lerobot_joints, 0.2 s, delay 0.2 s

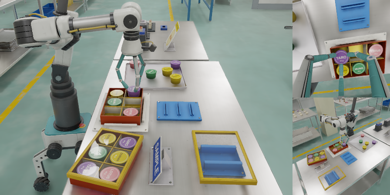R joints 50 114 -29 96 -70 96 -48, 395 -566 73, 0 0 -100, -74 -67 0, 41, tips 0 -26 199, 25 14 199, -23 13 199. Torso joints 162. Base. Camera 317 -1563 598, 11 86 -50, 99 -13 -1
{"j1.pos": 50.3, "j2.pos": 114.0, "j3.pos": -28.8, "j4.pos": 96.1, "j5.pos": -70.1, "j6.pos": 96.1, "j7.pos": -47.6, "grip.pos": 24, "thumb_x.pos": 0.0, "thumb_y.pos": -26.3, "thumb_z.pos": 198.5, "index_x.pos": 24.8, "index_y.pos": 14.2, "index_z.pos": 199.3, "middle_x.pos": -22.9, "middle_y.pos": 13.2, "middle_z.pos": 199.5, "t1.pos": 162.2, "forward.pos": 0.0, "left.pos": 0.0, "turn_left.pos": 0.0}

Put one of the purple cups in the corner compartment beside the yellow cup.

{"j1.pos": 50.9, "j2.pos": 113.8, "j3.pos": -30.6, "j4.pos": 97.0, "j5.pos": -70.6, "j6.pos": 94.7, "j7.pos": -47.3, "grip.pos": 15, "thumb_x.pos": 0.0, "thumb_y.pos": -17.3, "thumb_z.pos": 196.2, "index_x.pos": 11.0, "index_y.pos": 6.4, "index_z.pos": 195.3, "middle_x.pos": -9.0, "middle_y.pos": 5.3, "middle_z.pos": 195.4, "t1.pos": 162.3, "forward.pos": 0.1, "left.pos": 0.1, "turn_left.pos": 0.0}
